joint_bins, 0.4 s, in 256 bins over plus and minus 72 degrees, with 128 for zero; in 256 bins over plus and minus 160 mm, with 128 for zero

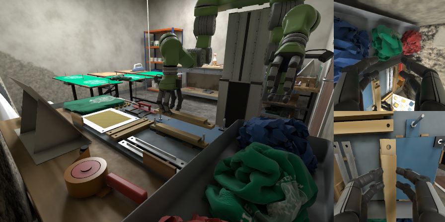R joints -15 4 70 31 131 133 -34, 556 -70 129, 1 0 -100, -100 0 -1, 23, tips 19 -19 146, 18 20 146, -18 21 146, -18 -19 145. L joints 18 17 -5 141 131 149 -70, 520 290 253, 64 1 -76, 76 1 64, 49, tips 18 33 146, 18 -32 146, -18 -32 146, -18 33 146. Torso joints 744. Base. Camera 1051 349 356, -71 -62 -33, -66 75 -1

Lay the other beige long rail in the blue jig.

123 75 157 159 119 140 123 18 128 128 128 128 128 128 128 128 128 128 128 128 128 129 128 128 127 129 127 100 128 128 128 128 128 128 128 128 128 128 128 128 126 128 128 128
